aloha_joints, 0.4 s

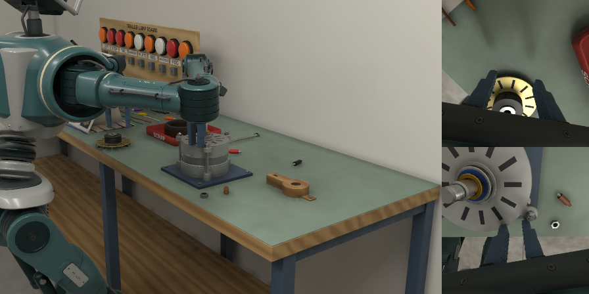R joints 85 64 -81 126 92 -96 -132, 361 -247 968, -1 -1 -100, 24 -97 1, 21. L joints 86 67 -94 121 84 -84 -80, 379 272 905, 1 0 -100, 71 -71 1, 56. Torso joints 381. Base. Camera -466 -1500 1412, 56 77 -29, 81 -59 0
[1.498, 1.163, -1.641, 2.119, 1.468, -1.459, -1.393, 0.51, 1.489, 1.113, -1.406, 2.191, 1.598, -1.678, -2.305, 0.19, 0.381, 0.000, 0.000, 0.000]

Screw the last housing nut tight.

[1.499, 1.162, -1.641, 2.121, 1.467, -1.460, -1.390, 0.51, 1.486, 1.074, -1.399, 2.078, 1.578, -1.676, -2.380, 0.20, 0.381, 0.000, 0.000, 0.001]
